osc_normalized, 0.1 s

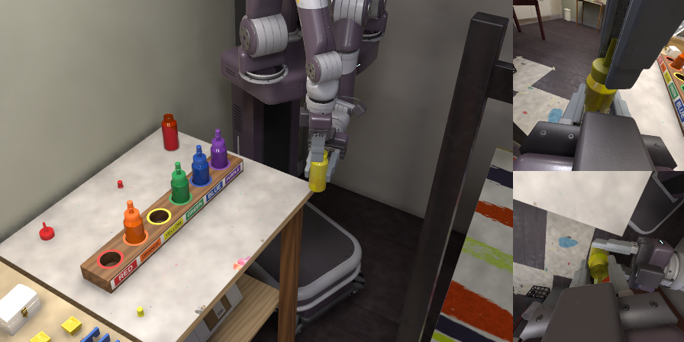R 341 -254 157, 1 -2 -100, -74 67 -2, 32. L 348 -251 95, 52 -81 -27, -84 -54 1, 42. Base. Camera 1146 -1083 997, -61 49 -62, 63 78 0

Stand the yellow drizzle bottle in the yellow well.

[-0.004, 0.010, -0.001, -0.009, 0.000, -0.212, 1.00, 0.000, 0.000, 0.000, 0.000, 0.000, 0.000, 0.24, 0.000, 0.000, 0.000]
